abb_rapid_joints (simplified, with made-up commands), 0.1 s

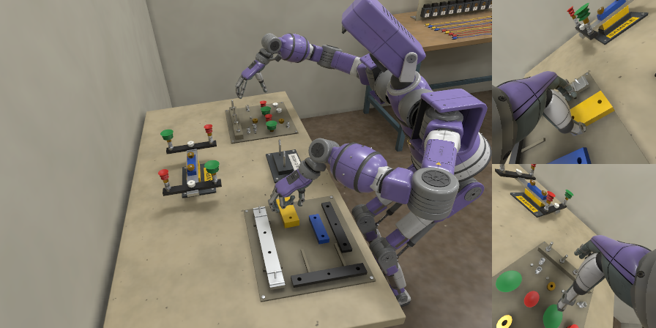R joints 101 75 -47 92 83 -76 3, 549 -421 151, 0 0 -100, 98 18 0, 96, tips 15 -12 123, 21 106 124, 4 106 125, -13 107 122. L joints 123 61 -92 119 56 -72 67, 539 209 56, 0 0 -100, -100 -4 0, 60, tips 15 -9 124, 24 -84 125, 6 -84 125, -10 -40 66. Torso joints 349. Base. Camera 706 982 825, -5 -80 -60, -99 13 -9
T_ROB_R: MoveAbsJ [100.6,74.9,-46.7,91.6,82.8,-75.6,3.2], v10, fine, tool0;
T_ROB_R: g_MoveTo 96.0;
T_ROB_R: Set_thumb [14.9,-12.1,123.1];
T_ROB_R: Set_index [21.1,105.7,124.2];
T_ROB_R: Set_middle [3.9,106.3,125.3];
T_ROB_R: Set_ring [-12.6,106.7,121.6];
T_ROB_L: MoveAbsJ [122.9,60.7,-92.1,119.1,56.3,-71.6,66.7], v10, fine, tool0;
T_ROB_L: g_MoveTo 60.1;
T_ROB_L: Set_thumb [14.8,-9.1,124.1];
T_ROB_L: Set_index [23.7,-84.2,125.4];
T_ROB_L: Set_middle [6.3,-84.3,125.2];
T_ROB_L: Set_ring [-10.0,-40.1,66.3];
Set_torso [348.8];
Set_base [0.0,0.0,0.0];

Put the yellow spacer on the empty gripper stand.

T_ROB_R: MoveAbsJ [100.5,74.9,-46.7,91.6,82.8,-75.5,3.2], v10, fine, tool0;
T_ROB_L: MoveAbsJ [122.0,58.8,-92.1,119.0,55.0,-72.3,68.7], v100, fine, tool0;
T_ROB_L: Set_thumb [15.0,-9.7,124.1];
T_ROB_L: Set_index [23.7,-84.0,125.4];
T_ROB_L: Set_middle [6.2,-84.0,125.2];
T_ROB_L: Set_ring [-10.0,-40.1,66.7];
Set_base [-0.1,-0.1,0.0];
